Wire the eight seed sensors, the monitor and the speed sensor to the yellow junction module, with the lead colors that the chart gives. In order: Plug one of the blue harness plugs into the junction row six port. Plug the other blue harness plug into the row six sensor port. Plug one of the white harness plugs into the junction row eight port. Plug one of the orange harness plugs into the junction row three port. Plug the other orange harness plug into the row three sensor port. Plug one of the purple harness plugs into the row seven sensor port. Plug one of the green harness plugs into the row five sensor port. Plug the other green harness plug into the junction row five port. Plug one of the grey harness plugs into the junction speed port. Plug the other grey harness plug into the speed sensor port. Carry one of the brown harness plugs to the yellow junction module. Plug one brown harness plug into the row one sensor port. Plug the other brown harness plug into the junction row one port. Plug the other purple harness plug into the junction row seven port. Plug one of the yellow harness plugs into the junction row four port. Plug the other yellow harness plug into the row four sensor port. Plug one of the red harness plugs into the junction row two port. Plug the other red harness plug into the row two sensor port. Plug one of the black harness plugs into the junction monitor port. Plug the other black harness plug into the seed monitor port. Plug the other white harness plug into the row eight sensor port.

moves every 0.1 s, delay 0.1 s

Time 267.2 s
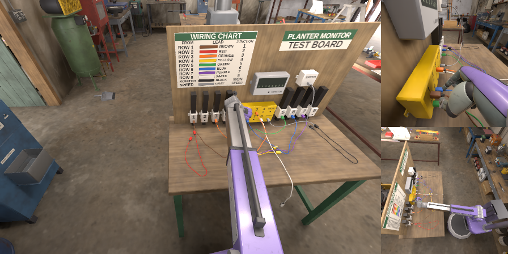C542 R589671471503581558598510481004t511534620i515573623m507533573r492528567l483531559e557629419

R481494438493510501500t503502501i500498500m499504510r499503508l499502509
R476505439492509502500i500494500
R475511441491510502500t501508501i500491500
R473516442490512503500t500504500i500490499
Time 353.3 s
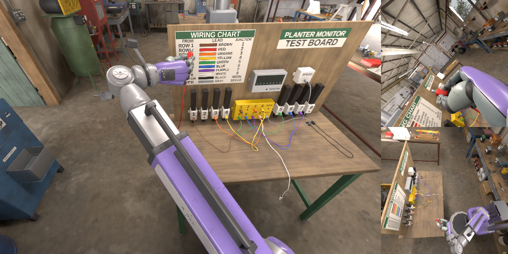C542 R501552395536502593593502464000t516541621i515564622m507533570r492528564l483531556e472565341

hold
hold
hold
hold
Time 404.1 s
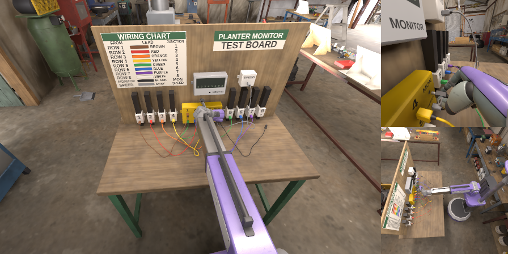C542 R549676477507574567599490500000t515536622i517561622m507532569r492529563l483531556e521641415

R500499503
R500499504t502519492i502484495
R500499505
R500499505
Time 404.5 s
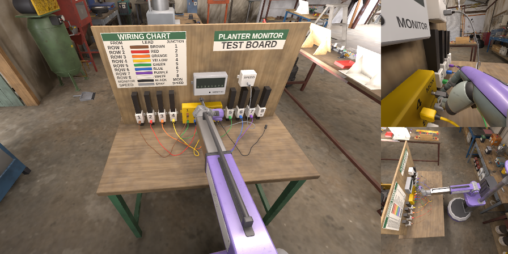C542 R548676479507574567599490500000t513537622i517561622m507532569r492529563l483531556e521641418

Rt504522490i502480493
Rt506525488i503476492
R500500502t508528485i505472489
Rt509531483i506469487
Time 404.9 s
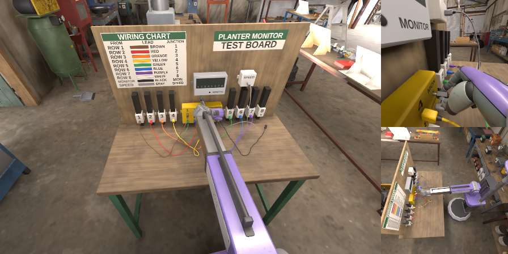C542 R548676479507574567599490500000t511538621i516561622m507532569r492529563l483531556e520640418

Rt509535479i507464483
R500500498
R501500494
R501499492t509532482i506466485
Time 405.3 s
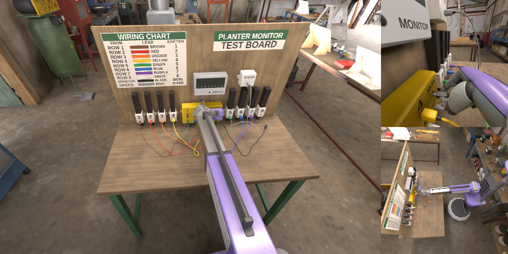C542 R548676479507574567599490500000t511538621i516561622m507532569r492529563l483531556e521640418

R502498492t508525488i504474491
R501499494t507517493i502483495
Ri502484495
Rt507520492i502485496
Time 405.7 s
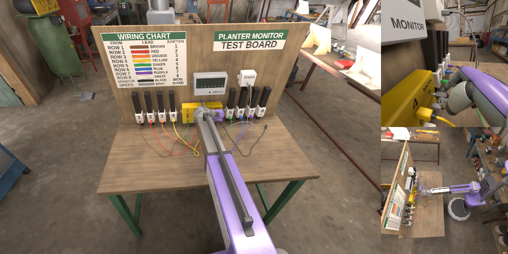C542 R548676476507574567599490500000t512536622i516560622m507532569r492529563l483531556e521640415

hold
hold
hold
Rt503521491i502486496
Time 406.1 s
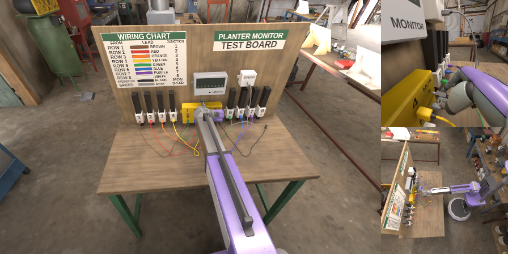C542 R548676476507574567599490500000t515536622i516560622m507532569r492529563l483531556e521641415

hold
R503498500
R505497501499500500500
R504497502
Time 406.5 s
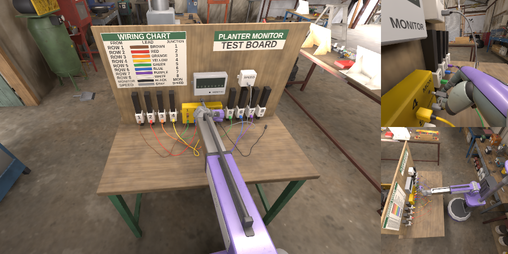C542 R549676476507574567599490500000t514536622i516560622m507532569r492529563l483531556e521640415

R502498503
R500499504
R500499504
R500498504
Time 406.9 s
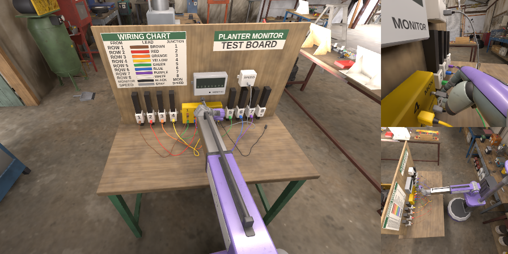C542 R549675478507575566599490501000t514536622i516560622m507532569r492529563l483531556e522640417

R500498504
R500499504t504522490i503484495
Rt506525488i504480493
Rt507528486i505475491
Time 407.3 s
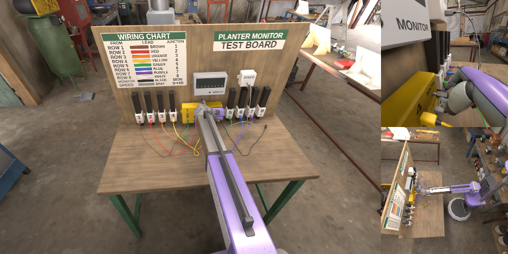C542 R550675480507575566599490500000t512538621i516562622m507532569r492529563l483531556e522640419

R500500502t508528485i504469487
Rt508524488i502472489
Ri505473490
hold
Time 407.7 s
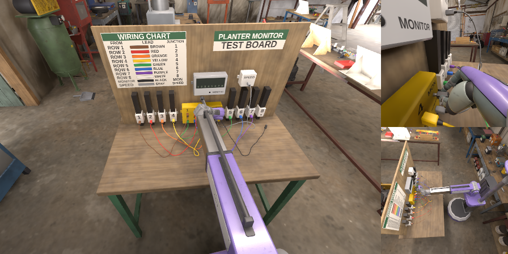C542 R549675480507575566599490500000t513541620i517561622m507532569r492529563l483531556e522640419

Rt507526487i505471488
R498499500500505500500t507529484i506468486
R497500500500510500500t508532481i507465483
R496500501500513500500t507529483i506468485
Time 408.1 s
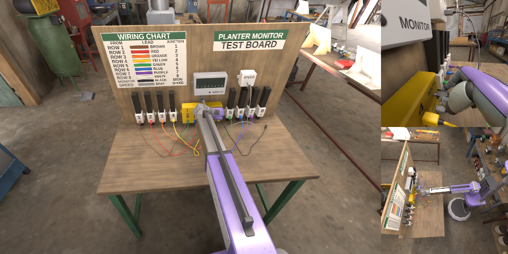C542 R549675480510575566599490496000t513540621i516561622m507532569r492529563l483531556e521640420

R496500501500513500500t508532481i507464483
R497500503500510500500t509532481
R498500504500505500500
R499500505500502501500
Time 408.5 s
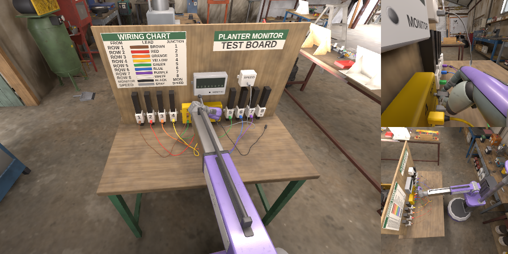C542 R548676481521575563598490480000t512540621i516561622m507532569r492529563l483531556e515640426

R500500505500501502500
R500501506500501504500
R500500506500501506500
R500500507500501508500
